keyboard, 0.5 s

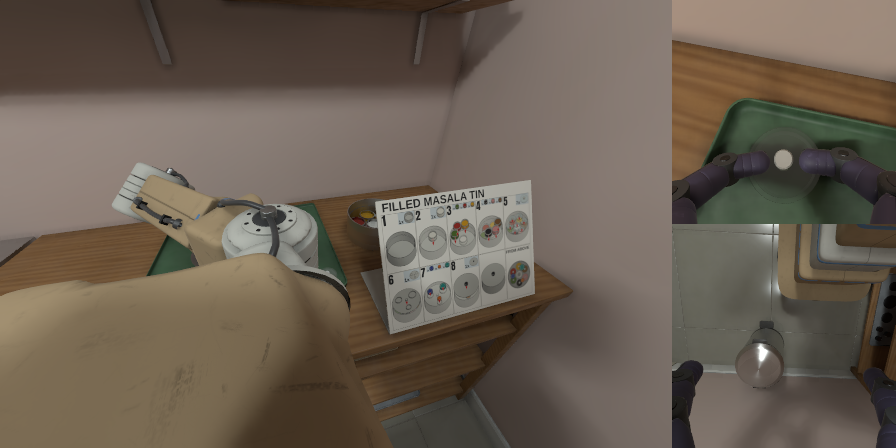R 301 376 -227, 0 100 0, -26 0 96, 126, tips 0 -74 146, 0 74 147. L -544 487 663, -36 74 56, 85 0 53, 20, tips 0 19 130, 0 -18 130. Base. Head 75 35. Camera 501, 0 58 81, 100 0 0

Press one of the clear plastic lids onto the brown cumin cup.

L> f1 s1 x14 thumb 0 -5 -2 index 0 7 -3
